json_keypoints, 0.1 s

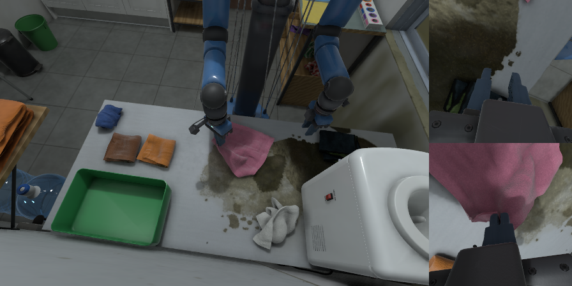R 469 -135 869, 13 16 -98, 63 75 21, 3. L 352 210 857, 5 1 -100, -96 -26 -5, 28. Base. Camera 824 -121 1540, -45 -5 -89, -15 99 2
{"right": {"points": [453.0, -154.1, 986.5, 461.4, -143.4, 866.8, 475.6, -126.4, 871.4]}, "left": {"points": [345.4, 208.4, 976.6, 328.5, 203.3, 855.6, 374.7, 215.7, 858.1]}, "base": [0.0, 0.0, 0.000]}

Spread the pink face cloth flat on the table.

{"right": {"points": [470.1, -174.4, 977.5, 480.5, -164.5, 857.9, 494.1, -150.3, 861.9]}, "left": {"points": [345.5, 208.3, 976.7, 328.6, 203.3, 855.6, 374.7, 215.6, 858.1]}, "base": [0.0, 0.1, 0.000]}
